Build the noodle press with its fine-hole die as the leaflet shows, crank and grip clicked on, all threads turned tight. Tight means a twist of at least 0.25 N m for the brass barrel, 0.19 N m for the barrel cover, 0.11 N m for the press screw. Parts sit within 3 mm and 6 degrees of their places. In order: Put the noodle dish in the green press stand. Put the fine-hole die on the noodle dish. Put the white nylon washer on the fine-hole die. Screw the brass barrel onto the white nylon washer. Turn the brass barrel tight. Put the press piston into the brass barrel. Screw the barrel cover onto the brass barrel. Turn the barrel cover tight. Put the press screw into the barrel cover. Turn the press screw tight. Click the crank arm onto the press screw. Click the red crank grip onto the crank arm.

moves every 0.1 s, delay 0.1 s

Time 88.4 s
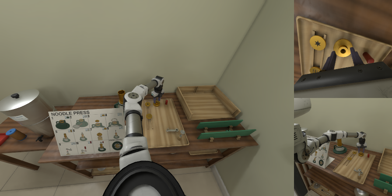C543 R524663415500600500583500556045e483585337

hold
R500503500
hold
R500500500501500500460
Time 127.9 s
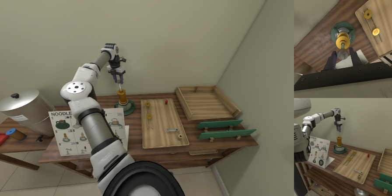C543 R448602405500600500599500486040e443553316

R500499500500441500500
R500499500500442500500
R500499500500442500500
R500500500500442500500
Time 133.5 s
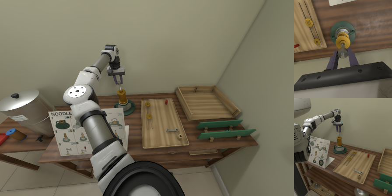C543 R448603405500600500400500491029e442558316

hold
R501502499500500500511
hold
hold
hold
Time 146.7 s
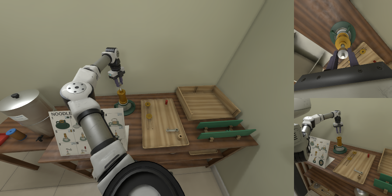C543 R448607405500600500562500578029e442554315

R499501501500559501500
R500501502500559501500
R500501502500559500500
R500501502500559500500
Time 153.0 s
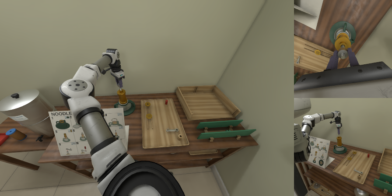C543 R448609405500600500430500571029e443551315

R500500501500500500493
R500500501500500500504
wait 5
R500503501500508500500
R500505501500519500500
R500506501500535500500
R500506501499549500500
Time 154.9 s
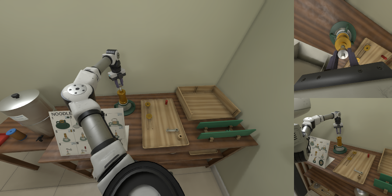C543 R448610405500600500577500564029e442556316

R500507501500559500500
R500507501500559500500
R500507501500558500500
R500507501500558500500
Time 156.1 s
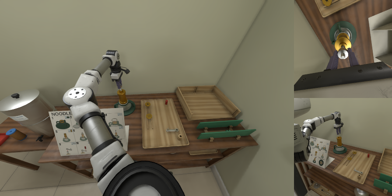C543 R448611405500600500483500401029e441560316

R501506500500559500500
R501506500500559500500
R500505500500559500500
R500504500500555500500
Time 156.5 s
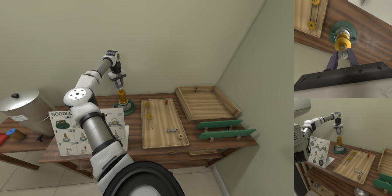C543 R448612405500600500412500453029e441561316

R500503501500537500500
hold
hold
hold
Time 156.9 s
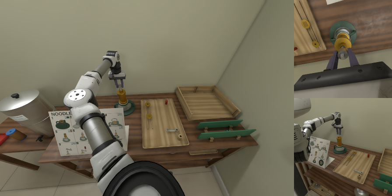C543 R448612405500600500400500492029e441562316

R500503500499502500511
hold
R500503500500501500500
hold
hold
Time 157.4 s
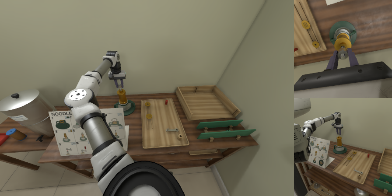C543 R448612405500600500400500493030e441562316

R500500499
hold
hold
hold
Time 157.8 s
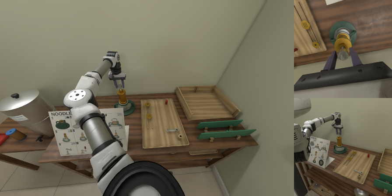C543 R448612405500600500400500493040e441562316

R500485500
R501469500
R502458499
R507460496500498500489
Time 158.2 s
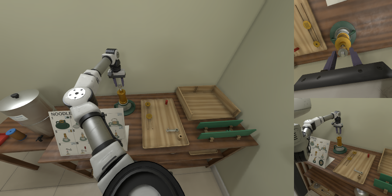C543 R448604405500600500400500493040e442557316

R522478487500491500500
R538500478500485500500
R546515472499482500500
R547520471499482500500
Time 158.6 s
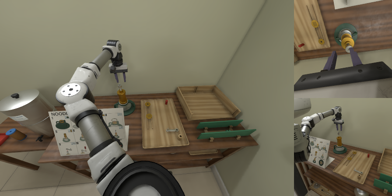C543 R459598399500600501402500479040e438554312

R547524473500481499500
R546527474500481499500
R546528474499481499500
R545529475499481499500
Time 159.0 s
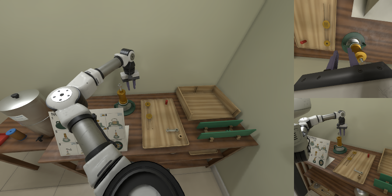C543 R478607388499600500411500454029e435556309

R545530475500481499500
R545530475500481500500
R545529475500481500500
R545528475500481499500
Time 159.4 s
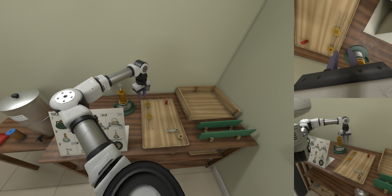C543 R494618379499600500424500435029e436559311

R544529475500481499500
R544529475500481500500
R545529475500482500500
R545528475500482499500
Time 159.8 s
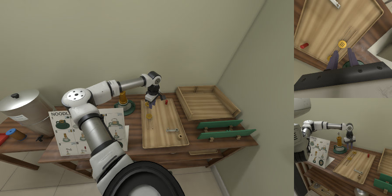C543 R514631367499600500447500415029e443563318

R544529475500481499500
R543530475500480500500e523518519
R543531475500481500500e525520519
R542532475500481500500
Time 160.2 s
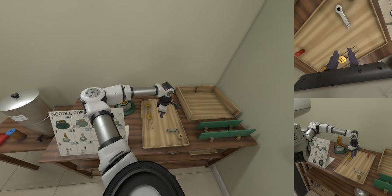C543 R532644357499600500472500404029e452570325

R539533476500481500500
R537531477500481499500
R529524482501485499500
R519516488501490500500
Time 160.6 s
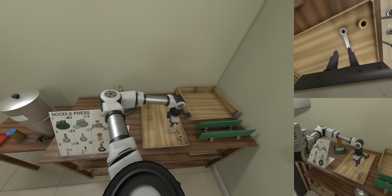C543 R548657347500600499498499400029e464578332

R508508494
hold
R500500500
hold
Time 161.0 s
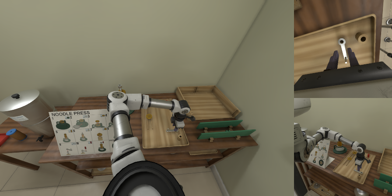C543 R552660345500600500504500400029e466579332

hold
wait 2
R499511500499499499500
R499520499
R500522499
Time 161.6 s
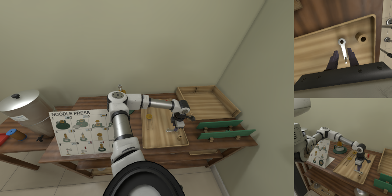C543 R551661345500600500504500400029e466580332

R500517500
R500513500
R500511500
hold
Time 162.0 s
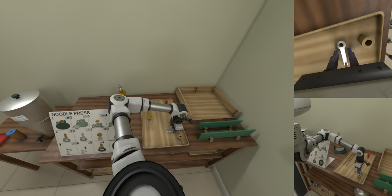C543 R551669345501600499505499400029e467584332

hold
hold
R500500500500500500471
hold
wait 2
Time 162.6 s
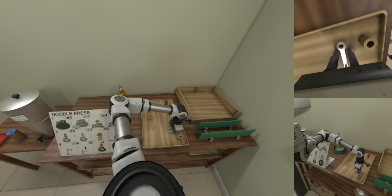C543 R552670345501600499504499400029e467585332

hold
hold
hold
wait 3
R499486501500499500500
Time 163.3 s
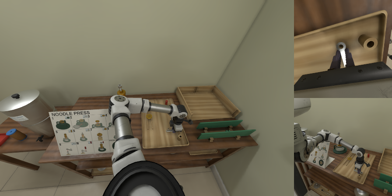C543 R552670345501600499504499400015e467585332

R497471502500497500500
R486462509500487500500
R475462516500477500500
R467462522500470500500
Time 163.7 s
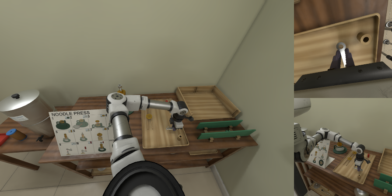C543 R548659347501600500517499401015e461577330

R465463523500468500500
R464463523500468501500
R464463523500468501500
R465463524500466500500
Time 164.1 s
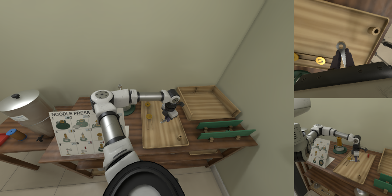C543 R534644356500600500558500418015e450569324

R464464524500465500500
R464464524500463500500e483486485
R464464525500462500500e486485486
R464465525500461500500
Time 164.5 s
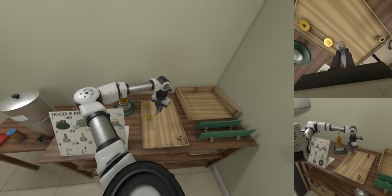C543 R519629366501600500590499457015e443562318

R464465526500461500500
R464465525500461500500
R464465525500461500500
R465464525500461501500
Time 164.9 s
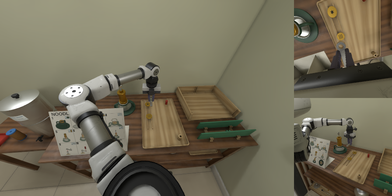C543 R506616375501600500600499505015e440556314

R464465525500461501500
R464466525500461500500
R463468525500460500500
R461474525500460500500
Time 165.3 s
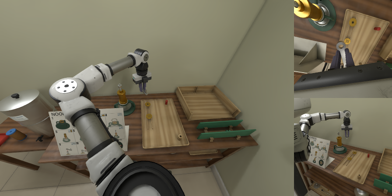C543 R489600387501600500578499563015e441546311

R458483525500460501500
R454495524500460500500
R452504524500460500500
R452509523500461501500
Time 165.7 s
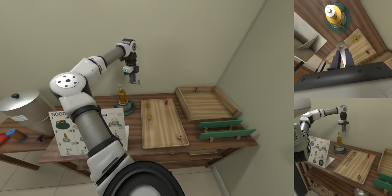C543 R474594396501600499538500593015e443544312

R456510521500464501500
R466509516501472501500
R477507511501482501500
R489503506500492501500
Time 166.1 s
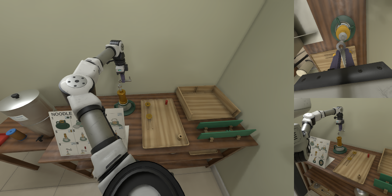C543 R456598404501600499488501599015e445547316

R497501502500497500500
hold
hold
hold
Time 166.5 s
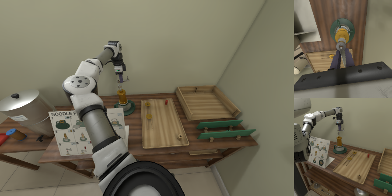C543 R453599406500600500480500598015e446548316

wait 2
R501507500500501500500
R501514501500502500500
R501515501
R500511500
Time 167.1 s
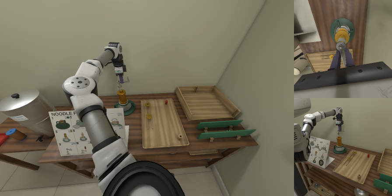C543 R454603406500600500482500598015e446550317

R500508500
R500506500
R500503500
hold
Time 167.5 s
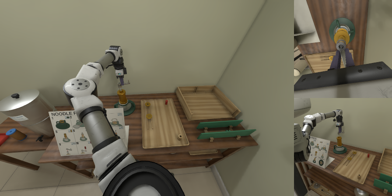C543 R454606406500600500482500598015e445551317

hold
hold
R500505500
R500509500
R500512500
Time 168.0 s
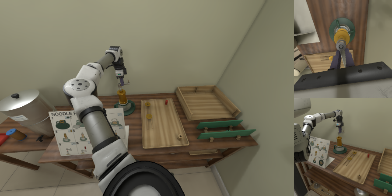C543 R454606406500600500482500598015e445552317

R500513500
R500514500
hold
hold
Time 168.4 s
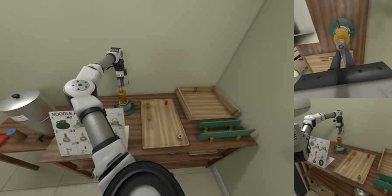C543 R454607406500600501482499598015e444552317

R500508500
R500504500
R500500500
R500497500
hold
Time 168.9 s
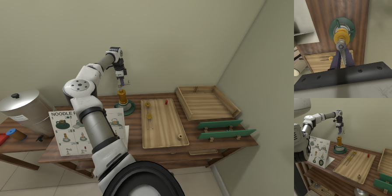C543 R454607406501600500482500598015e445552316

hold
hold
R500498500
R500500500500500501515
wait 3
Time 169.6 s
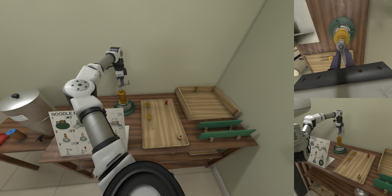C543 R454607406501600500482500598022e445552317

hold
hold
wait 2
R502486500501502500500
R505471499502505500506
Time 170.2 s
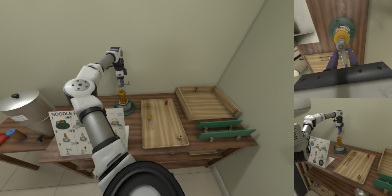C543 R454607406500600500482500598030e445552317

R516460499506514500500
R527462499510522501500
R537477499512527503500
R543497499512528505500
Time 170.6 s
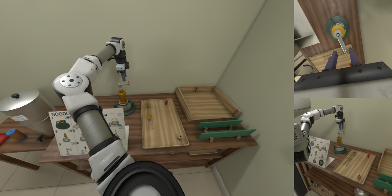C543 R464591406500599513510488599036e443543312

R547515500512527507500
R549524500513527507500
R550528499513527507500
R550529499512526508500
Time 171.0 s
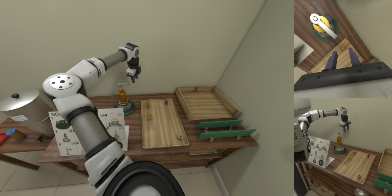C543 R483600405498595531548474584036e440544309

R551528499512526508500e502511507
R552529499512526508500
R550530499512525508500
R549531500512524508500
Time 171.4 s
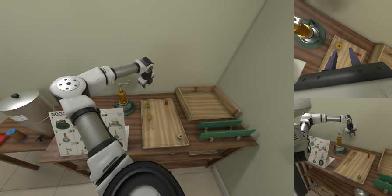C543 R504611405501588547577470556036e442548313

R546534501511523509500
R544537502511520511500
R541540502511518512500
R540542502511517511500
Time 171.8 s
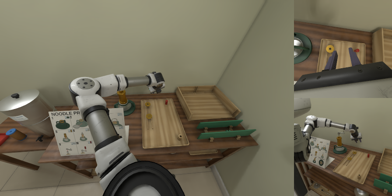C543 R521624405504582558592475529036e447552319

R538542503511516512500
R538541503510515512500
R538541503510515512500
R535539503510514511500e530526517
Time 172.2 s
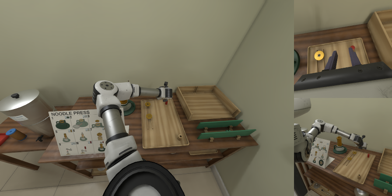C543 R538643407506572569600491501036e461565330

R527530502508511508500e524519512
R517519502505507505500
R508509501503504503500
R503503500501501501500
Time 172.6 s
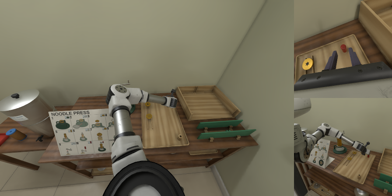C543 R547652407508567574599499489036e468570333

hold
hold
hold
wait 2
R499507508
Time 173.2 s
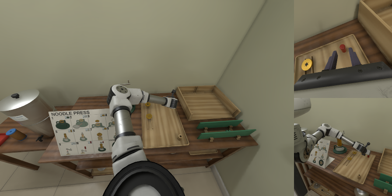C543 R547653407508567574599500489036e469571334

R499515515
R500521518
R501521516
R501517514
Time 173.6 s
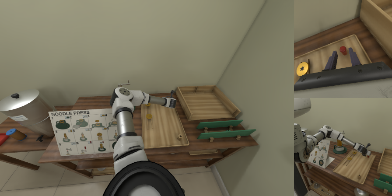C543 R547660414508567574599500489036e472577335

R501514511e510509503
R501510508
R500508506
hold
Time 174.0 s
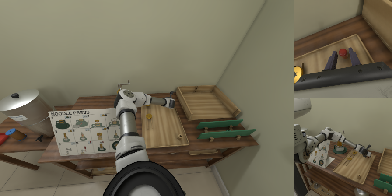C543 R547664417508567574599500489036e475579335

hold
hold
R500500500500499500464
hold
R501500500500500500500
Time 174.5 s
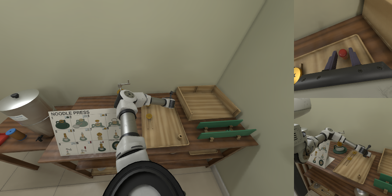C543 R547664418508567574599500490036e476580336

hold
hold
hold
hold
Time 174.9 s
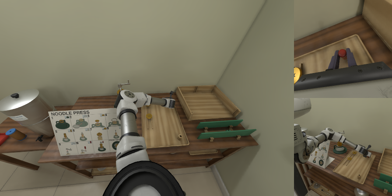C543 R547664418508567574599500490021e476580336

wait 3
R499485500
R495470499500499500500
R481460495499496500500
R467459491498492500500e476465491
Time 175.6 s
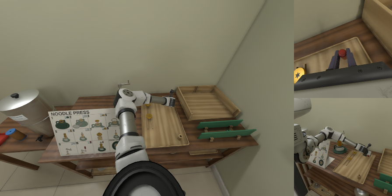C543 R547659418508567574600500490021e474576335

R458459489498490500500e472462487
R457460488498490500500e471465484
R456461487499489500500e473466482
R455460488499489500500
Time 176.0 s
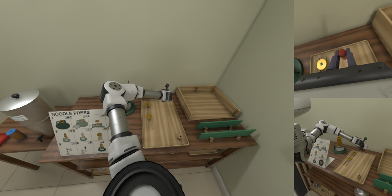C543 R532643413499569573600500502021e463563330

R455460488499489500500
R455460487499489501500
R455460487500489501500e472482475
R455460487500489500500e468495474
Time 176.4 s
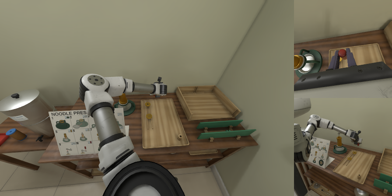C543 R514626408488569571599500517021e452550321

R454461487500489500500e468499473
R455460488500489500500e471499473
R455460488500489501500e474498474
R456460487501489501500e478495474
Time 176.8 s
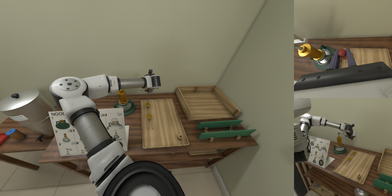C543 R493607402476569568594500533021e437547307

R456461487501490501500e479500475
R459463488501491500500e482499476
R468471491501492500500
R479480494501494501500
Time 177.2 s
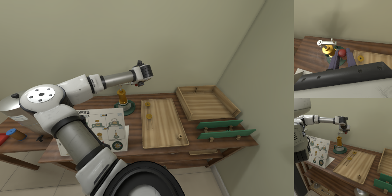C543 R476592397467568565589500546021e429546298

R490491497
hold
hold
hold
